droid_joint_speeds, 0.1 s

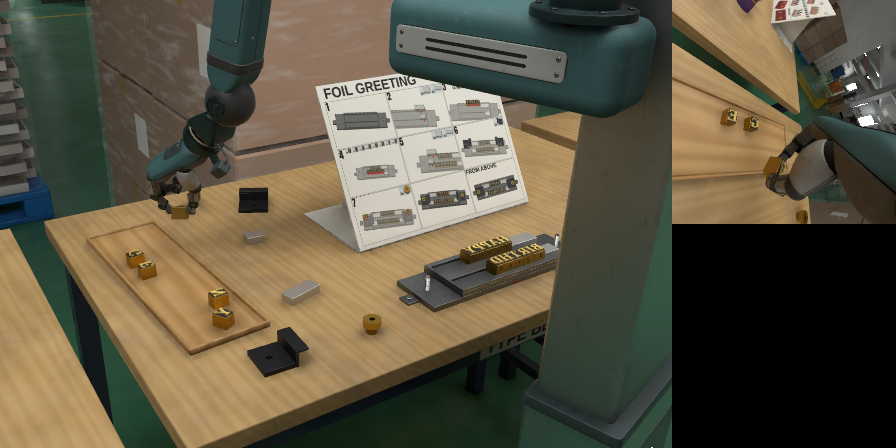R joints -13 78 90 -28 -31, 616 125 940, 18 -28 -94, 79 61 -2, 11, tips 16 29 125, 16 65 126, 6 44 66. Torso joints 969. Base. Camera -331 787 1450, 60 -67 -43, -74 -67 1

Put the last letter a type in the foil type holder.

[0.24, -0.26, 0.49, 0.55, 1.46, 1.00, 0.000, 0.000, 0.000, 0.000, 0.000, 0.000, 0.000, 0.000, 0.000, 0.000, 0.000, 0.000, 0.00]
